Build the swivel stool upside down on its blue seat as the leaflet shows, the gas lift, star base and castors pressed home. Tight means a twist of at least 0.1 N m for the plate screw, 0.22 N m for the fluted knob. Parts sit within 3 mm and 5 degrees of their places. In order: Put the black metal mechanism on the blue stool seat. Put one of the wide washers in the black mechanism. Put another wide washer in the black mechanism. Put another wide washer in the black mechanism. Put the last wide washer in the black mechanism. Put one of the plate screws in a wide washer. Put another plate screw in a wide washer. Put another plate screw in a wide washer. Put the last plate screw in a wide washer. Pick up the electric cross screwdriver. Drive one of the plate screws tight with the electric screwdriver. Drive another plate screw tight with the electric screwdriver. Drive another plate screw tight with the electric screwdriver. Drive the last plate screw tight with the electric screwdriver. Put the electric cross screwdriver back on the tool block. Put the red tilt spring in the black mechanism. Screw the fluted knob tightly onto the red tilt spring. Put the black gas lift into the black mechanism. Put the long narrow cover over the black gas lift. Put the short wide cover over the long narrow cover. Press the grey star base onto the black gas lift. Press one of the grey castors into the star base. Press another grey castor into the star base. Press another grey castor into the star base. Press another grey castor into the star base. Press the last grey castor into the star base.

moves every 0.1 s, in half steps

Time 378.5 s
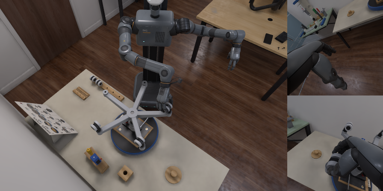C558 R535775404535590476440502420047t517514624i526578625m506578625r485577621e467749497 L665800518500600501508499600096t517511622i529397624m506395625r487459567e623792604

Rt500497500i500505500m500505500r500504500
Rt500501500i500500499m500500499
Rm500498500
Ri500499500m500499500
Rt499501500
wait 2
R500488500
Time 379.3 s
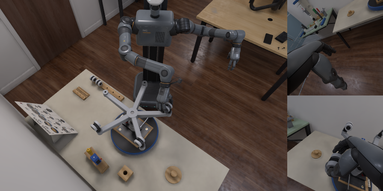C558 R535776404535590476440502420053t517512623i527581625m506581625r484581621e467749497 L665800518500600501508499600096t517511622i529397624m506395625r487459567e623792604

R500474500
R500460500
R500448500
R500440500
R500438500
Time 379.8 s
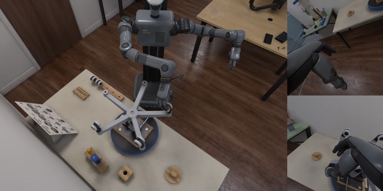C558 R535762404535590476440502420053t517512623i527581625m506581625r484581621e469743497 L665800518500600501508499600096t517511622i529397624m506395625r487459567e623792604

R500450500
R500468500
R500484500
hold
hold
B500500499
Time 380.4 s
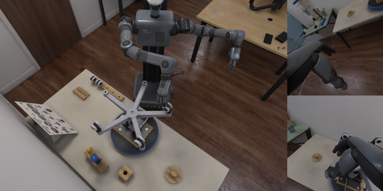C558 R535756404535590476440502420053t517512623i527581625m506581625r484581621e471739498 L665800518500600501508499600096t517511622i529397624m506395625r487459567e623792604

B500500494
B500500484
B500500471
R494500499 L496498498 B500500459
L495498496 B500500449
